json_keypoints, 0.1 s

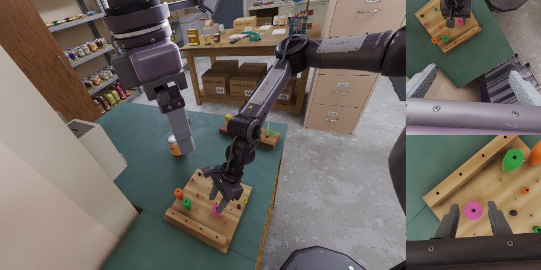R 517 -3 96, 34 36 -87, 73 -69 0, 42. L 505 88 513, 0 0 -100, -71 71 0, 110. Base. Camera 348 277 677, 38 -66 -64, -91 -37 -17
{"right": {"points": [476.2, -45.9, 199.9, 494.4, 18.5, 95.6, 539.7, -24.2, 95.7]}, "left": {"points": [505.0, 88.2, 632.9, 458.5, 133.9, 512.9, 550.6, 42.1, 512.8]}, "base": [0.0, 0.0, 0.000]}

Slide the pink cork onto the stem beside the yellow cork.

{"right": {"points": [474.8, -44.9, 194.0, 493.1, 19.7, 89.8, 538.4, -23.0, 89.9]}, "left": {"points": [504.9, 87.4, 633.0, 458.4, 133.0, 513.1, 550.5, 41.3, 513.0]}}
